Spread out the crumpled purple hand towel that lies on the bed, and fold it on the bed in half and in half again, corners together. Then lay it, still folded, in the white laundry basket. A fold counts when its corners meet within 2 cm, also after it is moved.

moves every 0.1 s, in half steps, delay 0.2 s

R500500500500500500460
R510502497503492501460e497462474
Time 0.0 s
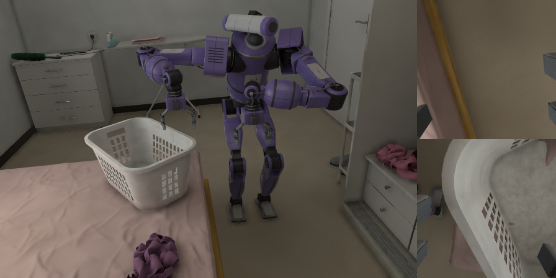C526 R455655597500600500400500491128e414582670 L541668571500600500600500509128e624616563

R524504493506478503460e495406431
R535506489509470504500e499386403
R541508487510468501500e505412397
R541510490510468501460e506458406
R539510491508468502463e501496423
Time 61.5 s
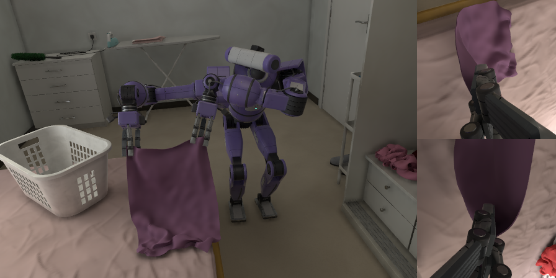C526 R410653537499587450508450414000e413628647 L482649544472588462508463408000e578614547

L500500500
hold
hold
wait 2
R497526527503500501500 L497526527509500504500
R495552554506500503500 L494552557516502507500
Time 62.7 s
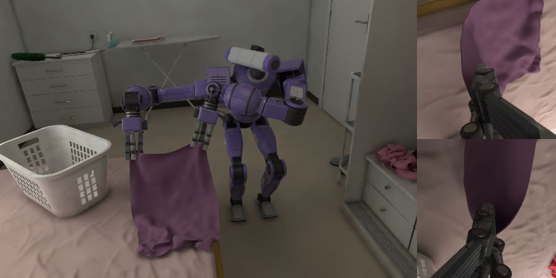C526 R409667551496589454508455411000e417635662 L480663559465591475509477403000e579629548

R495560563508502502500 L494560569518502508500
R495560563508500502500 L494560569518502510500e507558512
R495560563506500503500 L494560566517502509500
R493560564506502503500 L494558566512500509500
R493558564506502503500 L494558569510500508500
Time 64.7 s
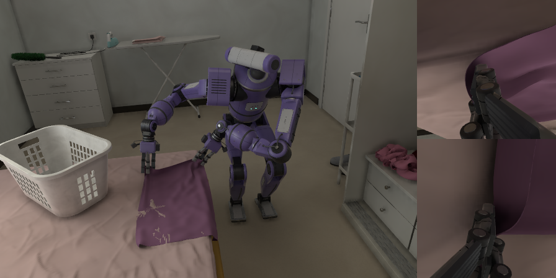C526 R402727623489595471508472404000e454646709 L473724634439579497509504401000e572687579

R500500500
L502500499
hold
hold
hold
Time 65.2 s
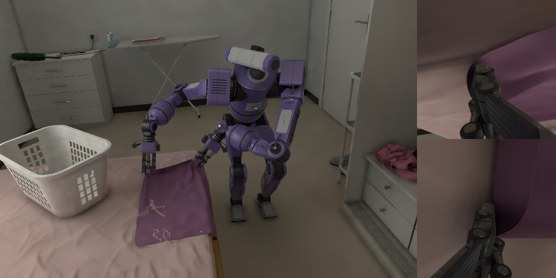C526 R403728624489595472509472404000e454646709 L473724635438579497509504400000e572687579

hold
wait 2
Le504508507
Le518532531
Le530552552
Le532556562
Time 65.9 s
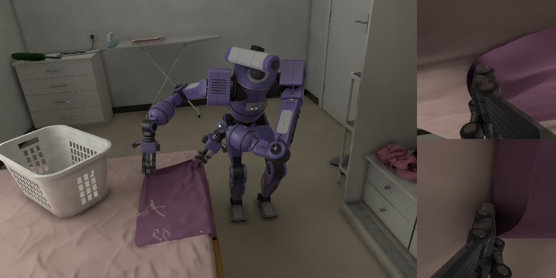C526 R403728623489595472509472404000e454646709 L473724635438579497509504400000e574690582

Le529554566
Le527550570
Le523546575
Le520542578
Le518536582
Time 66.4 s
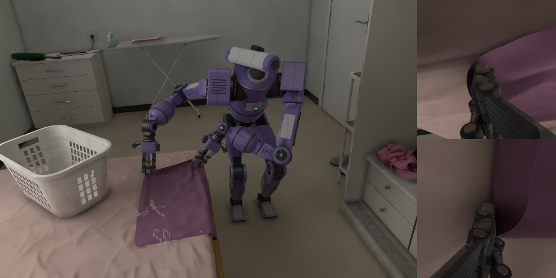C526 R403728623489595472509472404000e454646709 L473724635438579498509504400000e582704600

Le516532583
R501502502497500499500 L499502503495500499500e505522571
R500502504487500498500 L500504507480498493500e483508542
R500500507479498496500 L499504510471498489500
R499500510476498495500 L499506510467498487500
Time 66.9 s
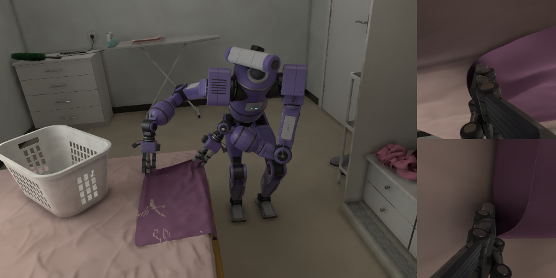C526 R403728624489594468508469405000e456647710 L473724635440580493509498400000e583711618

R497502511476498495500 L501506509465498488500
R499502510476498495500 L500504512466498490500
R499500510478500494500 L500504512468498489500
R499500510478500494500 L499506510467498487500
R500502507482498497500 L500504507471498489500
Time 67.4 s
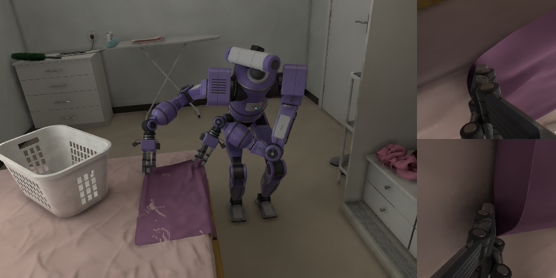C526 R402728626495585448508448415000e465651714 L473726638449579466509466406000e573708621

R500502504490498499500 L500502504485498495500
R501500502
L500500500
hold
hold
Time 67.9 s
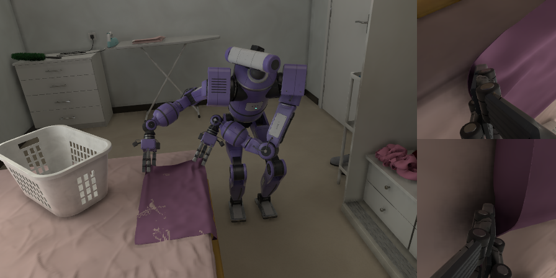C526 R402728628497580441507441420000e468655714 L473726639454577455508453412000e568707623

hold
hold
hold
hold
hold
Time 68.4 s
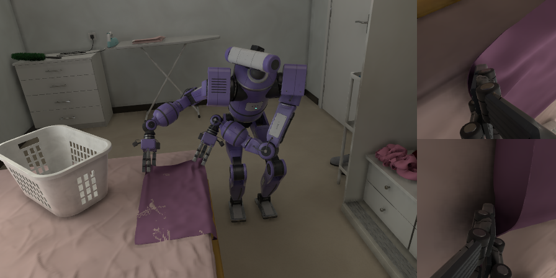C526 R402728628497581441507441419000e468655714 L473726639454577455508454412000e568707623

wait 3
R501490490510502501500 L501490490514500504500
R502480480518502503500 L502480480528502509500e529506478
R503476477524500505500 L504476475537502511500
R503476477524500505500 L501476474537502511500
R502476476524502505500 L501476474535502512500
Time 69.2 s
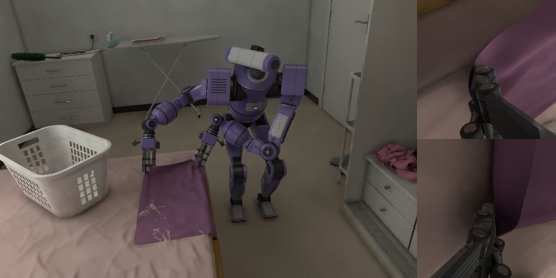C526 R403725625495585448508449414000e462648714 L473724636450580467509467406000e573708620

R502474476523502503500 L502474471534502510500
R504470467520500502500 L505470465530502508500
R504466456518500503500e445478465 L505464458526500505500
R506458443517500502500e439482455 L506460448519500501500
R507452436513500499500e434476446 L506454439515500498500
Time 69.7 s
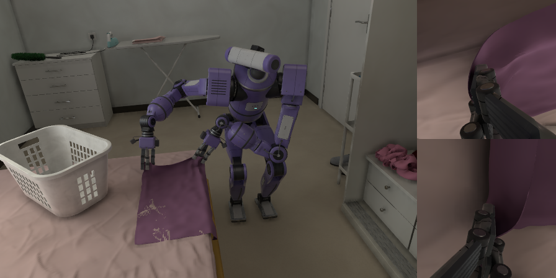C526 R404718617491594467508468406000e448639707 L474716628443582494509498400000e580710617

R506452431513500499500e431474438 L505450432512500497500
R507450429512498500500e433470433 L506450431511500496500
R508454426512498500500e436472426 L508454430513500495500
R508454426513500499500e437474416 L507456429513500495500e475476454
R508460423513500499500 L508464426510500494500e489468430
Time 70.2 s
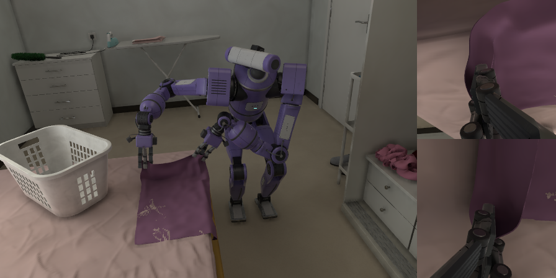C526 R405705599491598480509481402000e430631690 L476703611444583506509513401000e575705608

R508466419513500499500 L508468423507502496500e507456408
R509474416516500500500 L509476421506502494500e522446395
R511476415516500500500 L509480416508500493500e522444404
R509478416516500500500 L509480416509500495500e522446418
R509478416513500499500 L510482418507502496500e520448431
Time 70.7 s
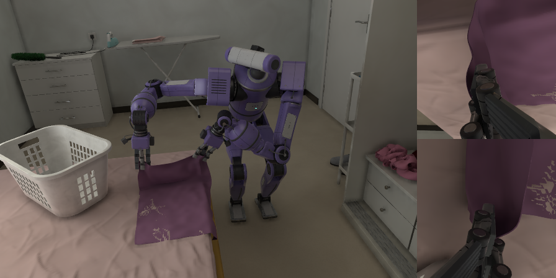C526 R408696577491599494509495400000e416625662 L478694590449585514509521403000e576693584

R511482415513498499500 L510484418506502494500e511454447
R509486416513498499500 L510488418506500494500
R507498417509500499500 L510500418505500497500
R509510416 L508512419
R510522418497500499500 L507522422
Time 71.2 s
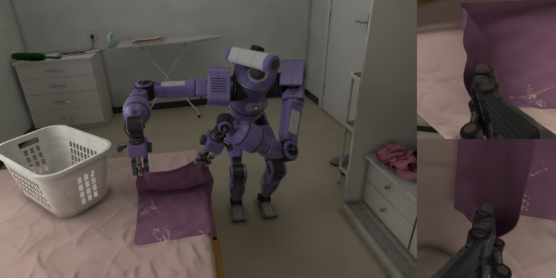C526 R410691554493599508509509401000e412616630 L481690567454586520509527404000e579681571

R510530418495500499500 L508530423
R509534421495500499500 L509534421
R509536421495498499500 L509534421
R508538419493498500500 L508536423
R507540422493500500500e560460393 L509538425
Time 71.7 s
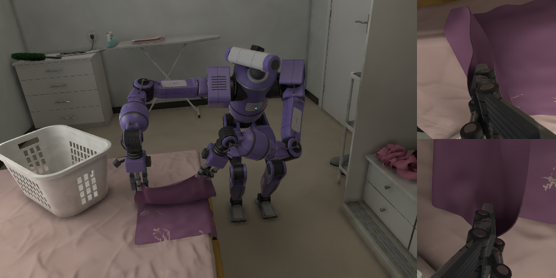C526 R413698532494600507509507401000e420606604 L483697545454586521508528404000e581677566

R508546426488500500500 L509542428495498499500
R507556433483500498500 L508550430490498499500
R507562436480500498500 L507556436486500499500
R507568440478500499500 L506560439486500499500
R505570441478500501500 L507562440486500499500
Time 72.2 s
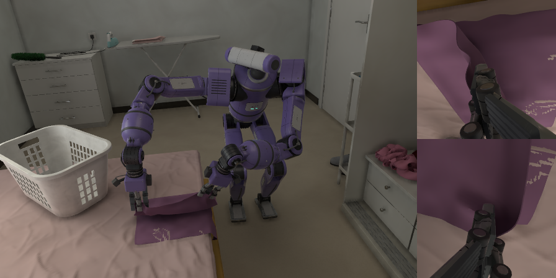C526 R415710511495600497509498400000e435603580 L486709525454587518509524403000e580673564

R504564447479500500500 L507558445486498499500
R502540468487500501500 L503536466490498499500
L500512488495500499500
R498500501497500499500
hold
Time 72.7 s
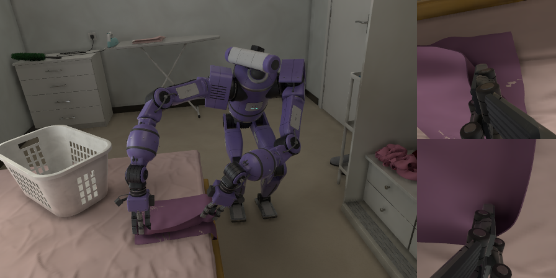C526 R417725498494598483509483402000e440611572 L487722513455589509509515402000e578671563

hold
hold
hold
L498500501
R499500503 L498500504
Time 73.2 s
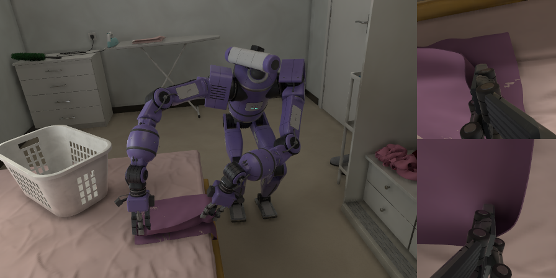C526 R417724499495598482509482402000e440611573 L487722513455589508509514401000e578671563

R499500503
hold
hold
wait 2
R496472528507500500500 L496474525504500500500
R493442555516500500500 L494448552510500501500
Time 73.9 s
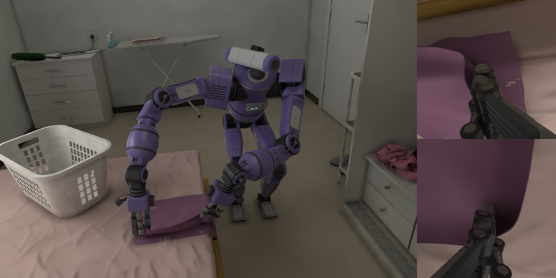C526 R417724499495598482509482402000e440611573 L487722513455589509509514401000e578672564

R492428570518500499500 L493436567510500501500
R492432570518500499500 L492440565512500500500
R492434570516500500500 L492440562512500500500
R492432570516500500500 L492438562510500501500
R495432570512500500500 L495438563
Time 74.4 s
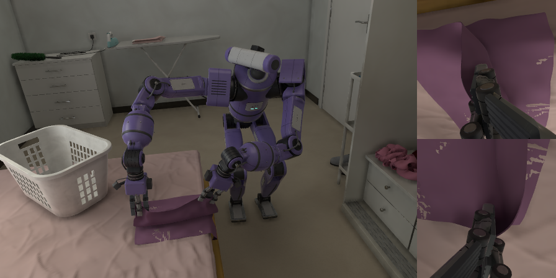C526 R414707516495600496509496400000e428601589 L485707529454588516509523403000e581674565

R496436569510500501500 L494438561504502500500
R495436570e457554592 L493438560504502500500
R494434569505500501500 L493436560e493490495
R490432571508500502500 L494436561504500500500
R492440562508500502500 L495444554e494482490
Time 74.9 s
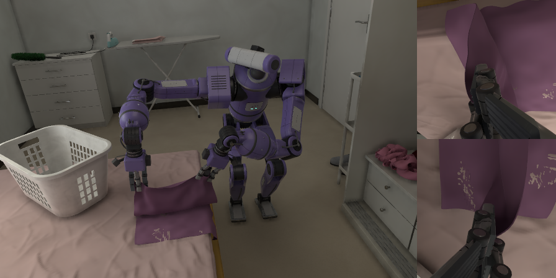C526 R413689534494600502509503400000e415612615 L483689546454587519509526404000e580674565

R497478527 L496480521e509480483
R502522487504500500500 L502520483e516490488
R505552460 L506548455
R506562448502500499500 L506558448
R508564447 L505562446
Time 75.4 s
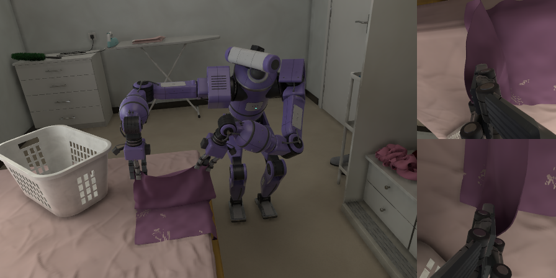C526 R413688537493600506509507401000e415613617 L483687548454587520509527404000e582672562

R507564445499500498500 L505562446
R505562446 L506560448
R505558449497500499500 L507556449
R504556451492500498500 L506552450496500500500
R504556451487498498500 L505550453491500501500e493504504
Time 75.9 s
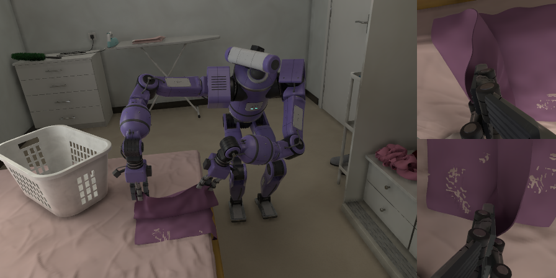C526 R414704523494600507508507401000e428600590 L485704534454586521509528404000e583673563

R503552454486498499500 L504548456490500499500e492506507
R507550457484500500500 L505546458490500499500
R507550457483500498500 L505544458490498499500
R507548457485500497500 L505544458490498499500
R505548458486500499500 L505544458488500500500
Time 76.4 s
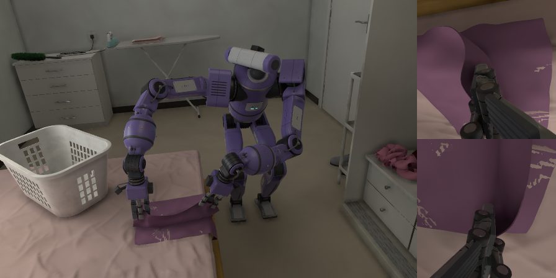C526 R416719510495600495509495401000e437605577 L486717521455588515508521403000e580673564

R505546460486500499500 L505542460490500499500
R502528476 L503526477
R500510493 L500508493
hold
hold
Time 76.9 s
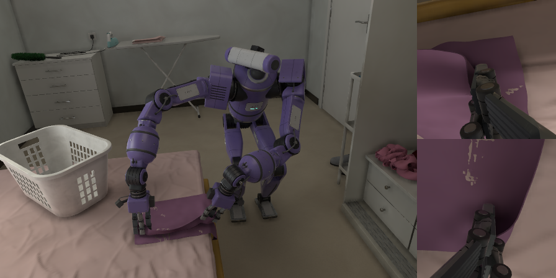C526 R417728503496599486509487401000e440612572 L487725514455589510508515401000e578672564

L500500500498500501500
R500500500
R501500497
R501500497
R502500499
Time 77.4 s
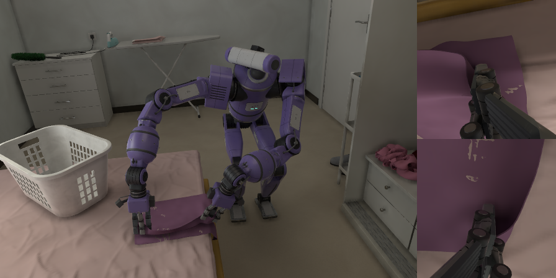C526 R417728502496599486509486401000e440612572 L487725514455589509509514401000e579672564

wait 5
R500500500500500500536 L500500500500500500536
hold
hold
hold
hold
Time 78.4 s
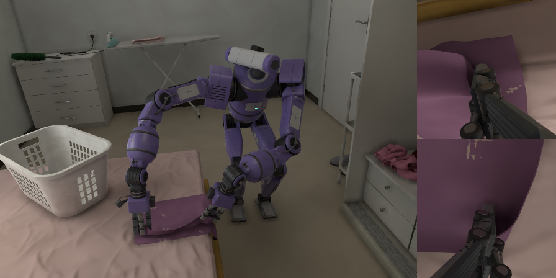C526 R417728502496599486509486401000e440612572 L487725514455589509509514401000e579672564

hold
hold
hold
hold
R500498488493500500500 L500500488493500500500
